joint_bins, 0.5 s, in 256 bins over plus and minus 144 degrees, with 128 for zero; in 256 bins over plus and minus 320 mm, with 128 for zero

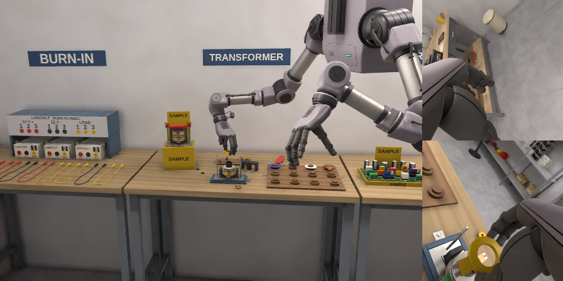R joints 12 33 73 67 -101 -110, 387 -426 137, 1 1 -100, -22 97 1, 48, tips 15 15 124, 23 79 125, 5 77 125, -12 43 55, -28 40 51. L joints -10 34 139 14 -100 15, 361 395 352, -16 28 -95, -99 -2 16, 96, tips 15 12 123, 26 -105 124, 5 -106 125, -16 -106 122, -40 -102 103. Torso joints 718. Base. Camera 839 1382 686, -19 -95 -26, -98 20 -2

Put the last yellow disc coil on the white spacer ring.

132 125 118 123 130 121 89 128 128 128 128 128 128 128 128 128 128 128 128 128 128 128 128 128 128 128 128 128 255 128 128 128 128 128 128 128 128 128 128 128 128 128 128 128 128 128 128 128
